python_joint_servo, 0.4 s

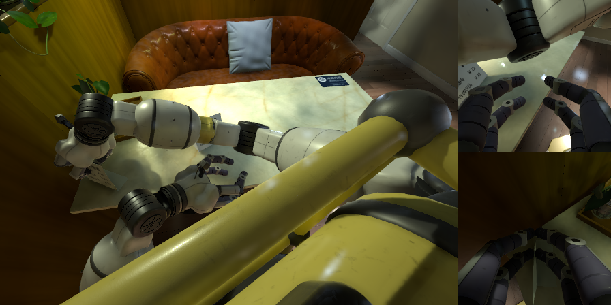R joints 56 1 -59 93 42 -78 129, 729 250 115, 37 53 -77, 59 -77 -24, 0, tips 30 -11 236, 29 13 236, -29 12 236, -29 -12 236. L joints 18 9 -52 131 37 -74 81, 401 -217 97, 15 -85 -50, -98 -18 0, 45, tips 29 36 235, 29 -36 234, -29 -36 234, -29 36 234. Torso joints 583. Camera 132 -38 688, 50 -31 -81, -52 -85 0
right.servo_j([0.986, 0.018, -1.036, 1.624, 0.724, -1.365, 2.256])
right.gripper.move(0.000)
right.move_thumb(0.030, -0.011, 0.236)
right.move_index(0.029, 0.013, 0.236)
right.move_middle(-0.029, 0.012, 0.236)
right.move_ring(-0.029, -0.012, 0.236)
left.servo_j([0.309, 0.154, -0.899, 2.291, 0.648, -1.284, 1.414])
left.gripper.move(0.045)
left.move_thumb(0.029, 0.036, 0.235)
left.move_index(0.029, -0.036, 0.234)
left.move_middle(-0.029, -0.036, 0.234)
left.move_ring(-0.029, 0.036, 0.234)
torso.move(0.583)

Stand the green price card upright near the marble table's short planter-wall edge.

right.gripper.move(0.021)
right.move_thumb(0.030, -0.024, 0.234)
right.move_index(0.029, 0.025, 0.234)
right.move_middle(-0.029, 0.025, 0.235)
right.move_ring(-0.029, -0.025, 0.235)
left.gripper.move(0.046)
left.move_index(0.029, -0.036, 0.235)
left.move_middle(-0.029, -0.036, 0.235)
left.move_ring(-0.029, 0.036, 0.235)
